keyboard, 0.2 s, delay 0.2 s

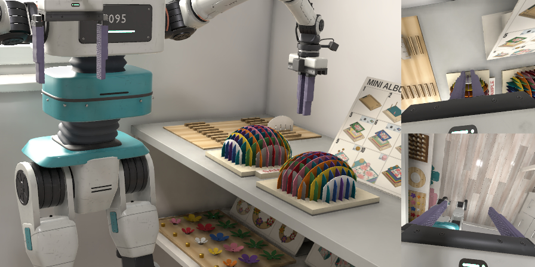R -268 248 1426, 0 100 0, -83 0 -56, 128. L 331 420 1976, 0 100 -1, 50 -1 -87, 16. Base. Camera 573, 1 25 97, 100 -4 0

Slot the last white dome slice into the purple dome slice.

L> a4 f7 w46
